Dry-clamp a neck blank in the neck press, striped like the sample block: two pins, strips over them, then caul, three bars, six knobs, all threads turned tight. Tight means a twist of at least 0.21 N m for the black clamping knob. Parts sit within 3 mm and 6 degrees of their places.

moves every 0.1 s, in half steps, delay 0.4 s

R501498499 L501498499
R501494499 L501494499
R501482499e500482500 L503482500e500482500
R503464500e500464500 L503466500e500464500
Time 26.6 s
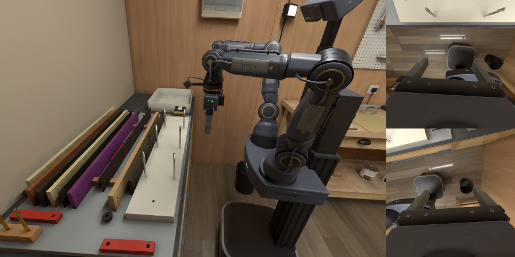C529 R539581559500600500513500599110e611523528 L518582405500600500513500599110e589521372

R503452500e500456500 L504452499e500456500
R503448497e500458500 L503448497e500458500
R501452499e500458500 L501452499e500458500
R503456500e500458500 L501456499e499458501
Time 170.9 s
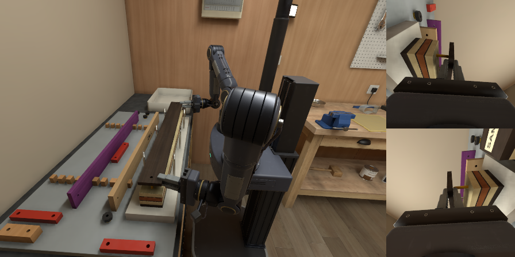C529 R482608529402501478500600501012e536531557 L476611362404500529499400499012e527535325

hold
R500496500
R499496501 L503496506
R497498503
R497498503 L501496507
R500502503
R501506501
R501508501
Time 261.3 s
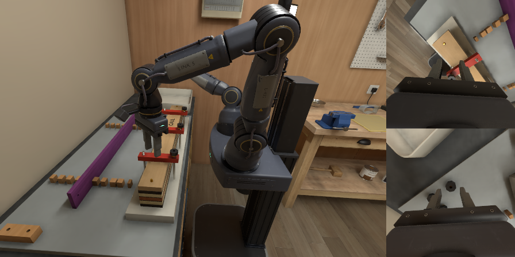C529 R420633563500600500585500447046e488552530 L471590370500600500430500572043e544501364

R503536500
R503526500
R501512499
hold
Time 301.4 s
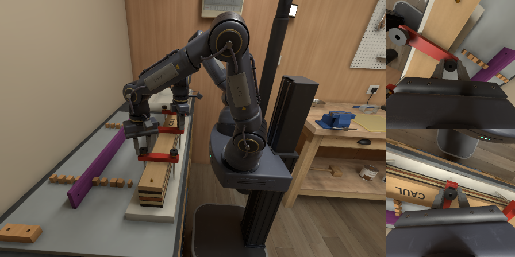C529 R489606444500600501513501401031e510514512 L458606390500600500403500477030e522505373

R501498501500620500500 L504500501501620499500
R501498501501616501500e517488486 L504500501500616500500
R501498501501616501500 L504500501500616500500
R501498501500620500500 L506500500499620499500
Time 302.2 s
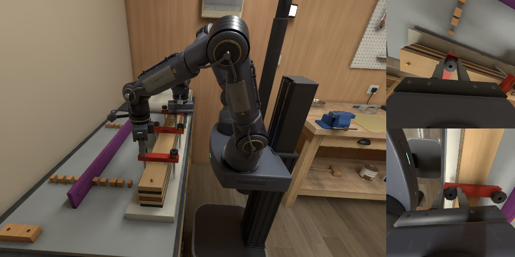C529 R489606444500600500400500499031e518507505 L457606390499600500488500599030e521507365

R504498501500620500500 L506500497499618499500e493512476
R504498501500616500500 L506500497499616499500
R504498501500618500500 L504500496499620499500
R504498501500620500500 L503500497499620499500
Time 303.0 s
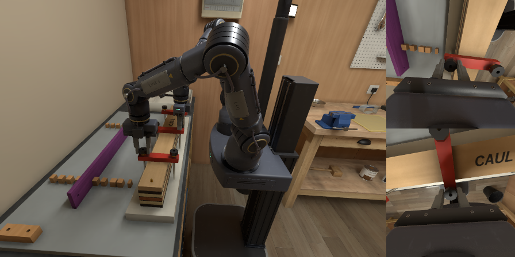C529 R489606444500600500533500594031e528501494 L458606391500600500597500477030e519512356

R503498500500620500500 L500500497497620500500e492520474
R503498500500620500500 L500500497499622499500
R503498500500590500510 L501500499500590500511
R503498500500544500500 L501500499499542501500
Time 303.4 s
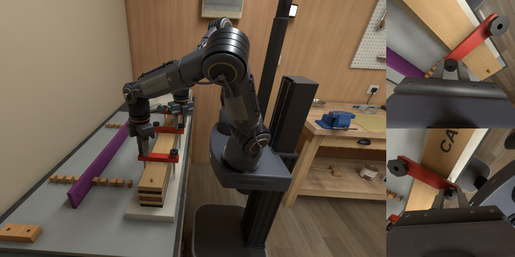C529 R489606444499600500589500545031e531500491 L458606390500600500554500416030e518514353

L501500499499512501500
hold
hold
hold
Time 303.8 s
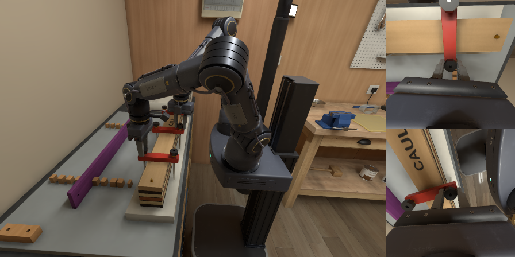C529 R489606444500600500595500470031e535499485 L458606390500600500481500402030e517518348

R503500503500472500500 L501498501500472500500
R501500501500426500500 L501498501500426500500
R501498501500392500500 L503496503500392500500
R503498503499384499500 L503498503500384500500
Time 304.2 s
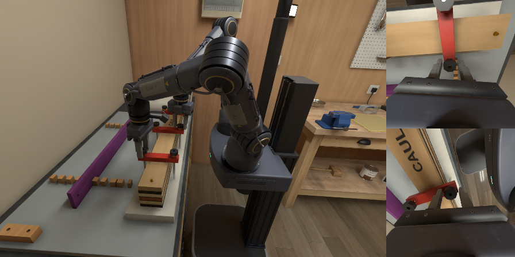C529 R489606444500600500595500470041e535499485 L458606390500600500480500402041e517518348

R503498503499380499500 L501498501500380500500
R501500501500380500500 L501498501500380500500
R503500500500380500500 L501498501499380501500
R503500500500380500500 L504498501499380501500
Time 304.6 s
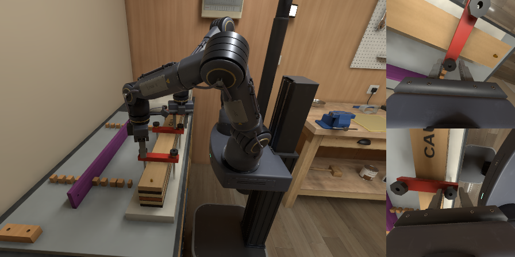C529 R489606444500600500596500528041e533500488 L458606390500600500538500408041e518516351

R501498501500380500500 L503498503500380500500
R501498501500380500500 L501498501500380500500
R501500501500380500500 L501498501500380500500e501494513
R503500500500382500500 L501498501500382500500
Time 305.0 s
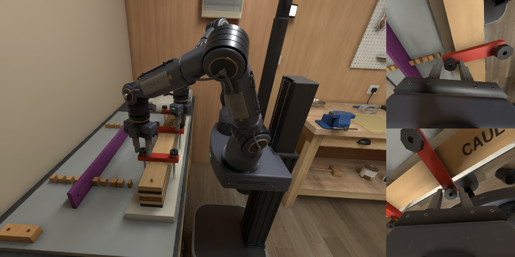C529 R489606444500600500527500596041e528501494 L458606390500600500599500483041e519512357

R504498501500384500500 L503500500500382500500
R501498501500380500500 L501498501499380501500
R501500501500380500500 L503498503500380500500
R501500501500382500500e473516524 L503498500500382500500
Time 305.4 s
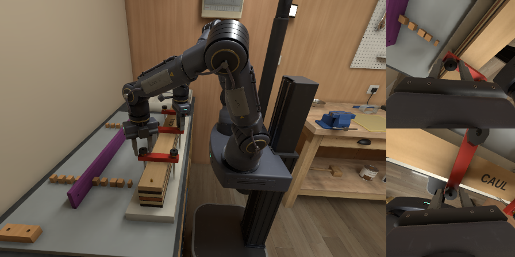C529 R489606444500600500451500587041e525503498 L458606390500600500582500558041e520510360

R504500501500380500500 L503498500500380500500
R503498500500382500500 L501498501500382500500
R503498500500384500500 L501500501499382501500
R501500501500382500500 L503500500499382501500
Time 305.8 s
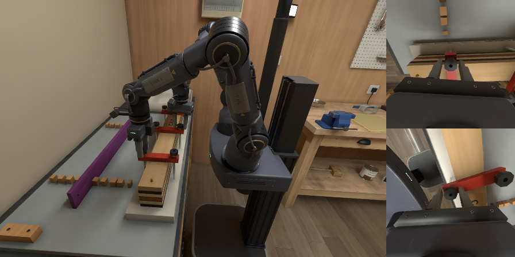C529 R489606444500600500401500516041e521505502 L458606390500600500505500600041e520508363

R501500501500382500500 L504498501500384500500
R503498500500382500500 L501498501501382501500
R501500501500384500500 L501498501500382500500e501496513
R501500501500384500500 L503498500500384500500
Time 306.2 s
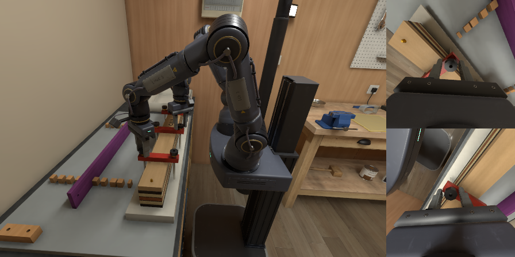C529 R489606444500600500427500432041e515509507 L458606390500600500424500565041e521506368

R503500500500382500500 L503500500499384501500
R503498500500380500500 L504500501499380501500
R501498501500408500500 L503498500500408500500
R501500501500456500500 L501498501500456500500
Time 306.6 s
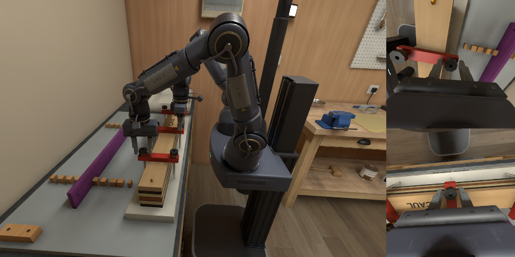C529 R489606444500600501507501400041e510513511 L458606390500600500402500482041e521505371

R503500500 L501498501500490500500
hold
hold
R503498500500500500460 L501498499500500500460
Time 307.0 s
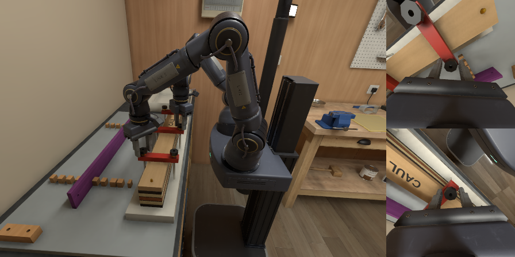C529 R489606444500600501574501432041e505519515 L458606390500600500440500420041e522504376

hold
hold
hold
R501500501
hold
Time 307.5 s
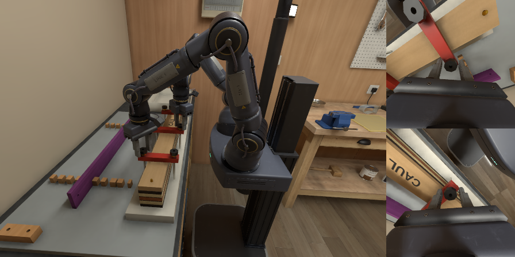C529 R489606444500600501574501433041e505519515 L458606390500600500441500419041e522504376

hold
hold
R503498500500528500500 L501500501499528501500
R503498500500574500500 L501500501499576501500
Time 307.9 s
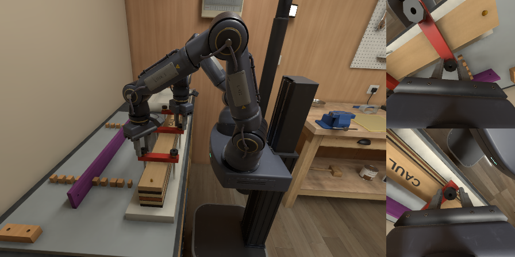C529 R489606444500600501574501432033e505519515 L458606390500600500441500419031e521504376

R503500500500606500500 L501500501500606500500
R503500500499620501500 L501500501500620500500
R503500500499618501500e521480485 L501500501500620500500
R503500500500616500500 L503500500500618500500
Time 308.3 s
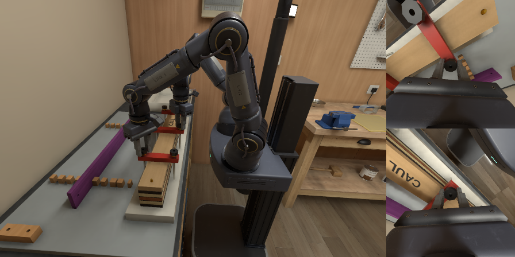C529 R489606444500600501568501426030e505518515 L458606390500600500434500425030e522504375

R501498501500618500500 L504500501500618500500
R501498501500618500500 L504500501500616500500
R501498501500622500500 L504500501501620499500
R501498501500618500500 L504500501501618499500e495510474
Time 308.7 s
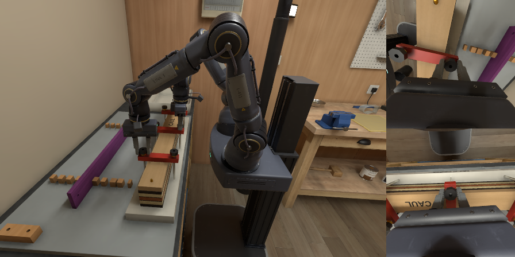C529 R489606444500600500490500400030e510513511 L458606390500600500400500500030e521505371

R501498501500618500500 L504500501500620500500
R503498503500618500500 L506500500500618500500
R503498503500620500500 L506500500500620500500
R503498503500620500500 L506500500499620499500
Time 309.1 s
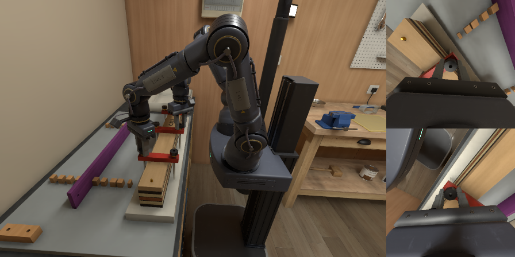C529 R489606444500600500416500446030e516509507 L457606390500600500437500578030e521506367

R504498501501620499500 L504500499499620499500
R504498501501618499500 L506500497499618499500
R504498501500618500500 L506500497499618499500
R504498501500618500500 L506500497499618499500
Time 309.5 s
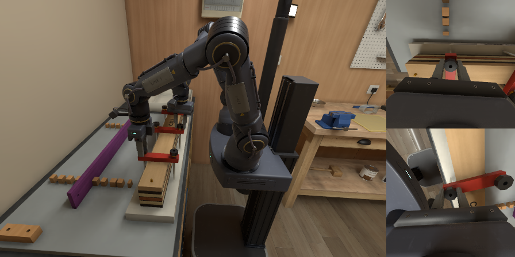C529 R489606444500600499405500532030e521505502 L457606390499600500521500598030e520508363

R504498501500616500500 L504500496499616499500
R504498501500618500500 L503500497499618499500e493516476
R504498501500618500500 L503500497499618499500
R504498501500618500500 L503500497500618500500
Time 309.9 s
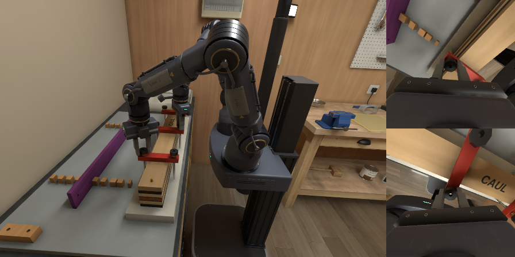C529 R489606444500600500467500594030e525503498 L457606391500600501590500543030e520510359

R504498499500620500500 L501500496500620500500
R504498499500620500500 L501500496500620500500
R504498499500620500500 L500500497499620501500
R504498499500616500500 L500500497499616501500
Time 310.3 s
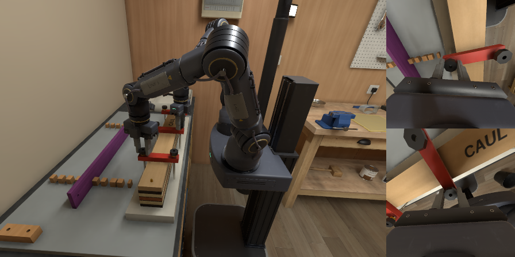C529 R489606444500600500552500585030e529501493 L458606391500600500590500457030e519513355

R503498500500590500511 L501498499500590500511e493518479
R503498500500542500500 L501498499500544500500
R503498500500510500500
hold
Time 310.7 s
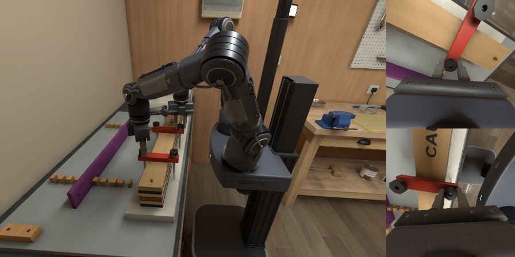C529 R489606444500600500599500511030e533500488 L458606390500600500522500402030e518516351

R503500500500500500500
L501500501
R501500501500472500500 L501500501499472501500
R501498501500424500500 L501498501499426501500
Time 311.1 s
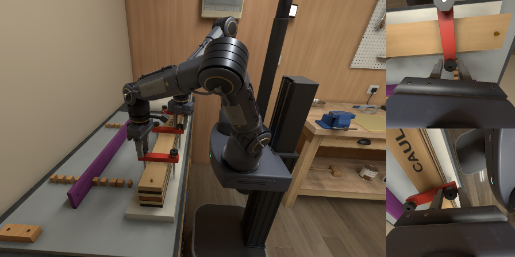C529 R489606444500600500595500470041e535499485 L458606390500600500480500402041e517518348

R503498503500392500500 L503498503500392500500
R503500503500384500500 L503498503500382500500
R501500501500380500500 L501498501500380500500
R501498501499380499500 L501498501500380500500
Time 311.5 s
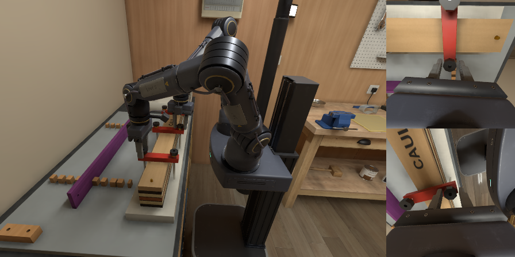C529 R489606444500600500599500486041e535499485 L458606390500600500496500400041e517518348

R503498500499380499500 L503498500500380500500
R501498501500384500500 L504498501500382500500
R503500503500380500500 L501498501499380501500
R503500503500380500500 L501498501499382501500
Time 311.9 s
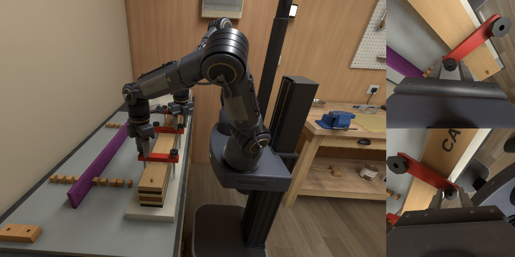C529 R489606444500600500565500576041e530501492 L458606390501600500582500443041e518513354

R503500500500380500500 L501498501500380500500
R503498500500382500500 L504498501500382500500e500494511
R501498501500380500500e474514525 L501498501500380500500
R501500501500382500500 L503500500500380500500
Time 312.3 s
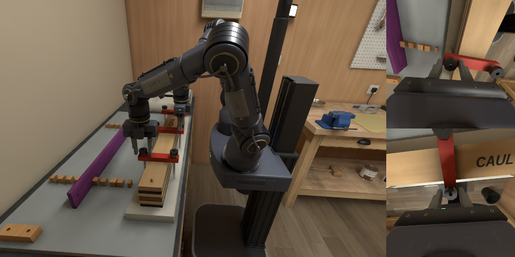C529 R489606444500600500482500598041e526502497 L458606390500600500596500528041e519511359

R501500501500382500500 L501498501500380500500
R503498500500384500500 L503498503500384500500
R503498500500382500500 L501498501499382501500
R501500501500380500500 L503498500499382501500
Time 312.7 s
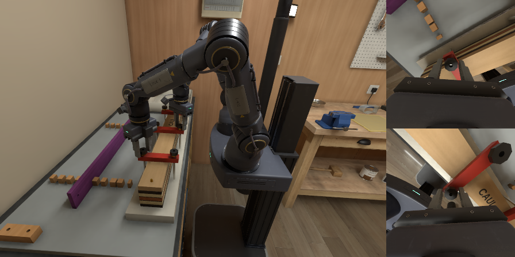C529 R489606444500600500417500556041e522504500 L458606390500600500547500588041e520509361

R503500503500382500500 L503498500501382501500
R503500500500382500500 L503500500500382500500
R503500500500384500500 L503500503500384500500
R501498501500382500500 L501498501500382500500
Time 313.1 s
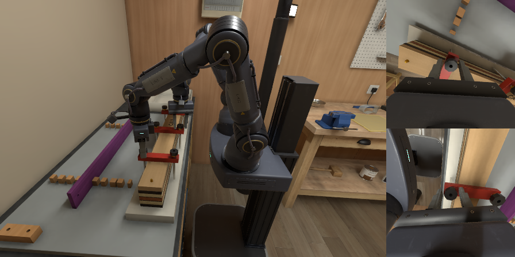C529 R489606444500600500408500460041e516508506 L458606390500600500451500587041e521507366

R501498501500382500500 L503498500500382500500
R503500500499382499500 L503498500500382500500
R503500500499380499500 L503500500499380501500
R501498501500382500500e468532522 L501498501499382501500e498496516
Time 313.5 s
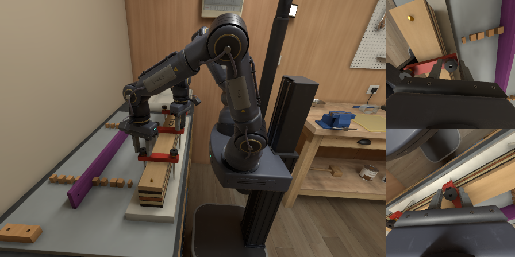C529 R489606444500600501474501403041e511512510 L458606390500600500401500515041e521505371

R501498501499410501500 L501498501500410500500
R503500500500458500500 L503498500500456500500
R503500500500490500500
hold
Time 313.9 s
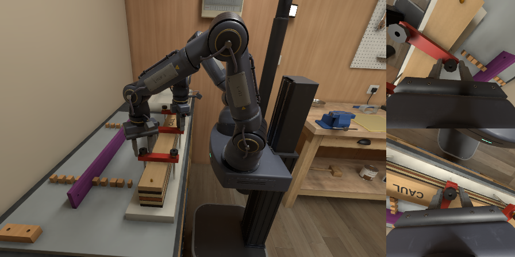C529 R489606444500600500550500413041e507516513 L458606390500600500419500441041e521504374

hold
R501500501500500500460 L501500501500500500460
hold
hold
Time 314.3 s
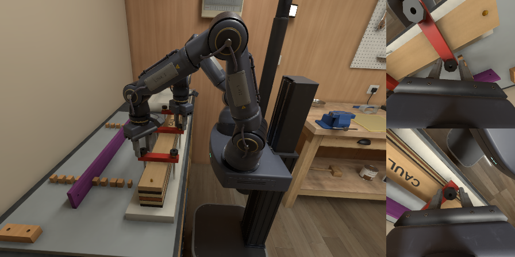C529 R489606444500600500574500432041e504520516 L458606390500600500441500419041e521504375

R503498500
hold
hold
R503498500500528500500 L503498500500528500500
R503498500500574500500 L503498500500576500500
